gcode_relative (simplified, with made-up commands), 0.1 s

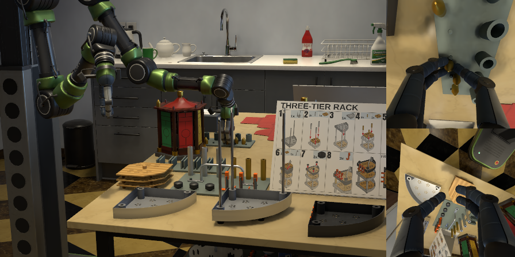R 403 -397 263, 0 0 -100, -49 87 0, 19, tips 0 -18 145, 12 18 147, -12 17 146. L 626 254 27, 0 -6 -100, 10 99 -6, 9, tips 0 13 145, 12 -13 146, -12 -13 146. Base. Camera 1209 -2120 639, -29 93 -22, 96 29 -2

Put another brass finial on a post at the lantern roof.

T1 G91 G1 X0.0 Y0.0 Z0.0 A0.0 B0.0 C0.0 S18.8
T2 G91 G1 X0.0 Y0.0 Z0.0 A0.0 B0.0 C0.0 S0.0
T2 M100 (middle) 0.0 0.9 -0.3
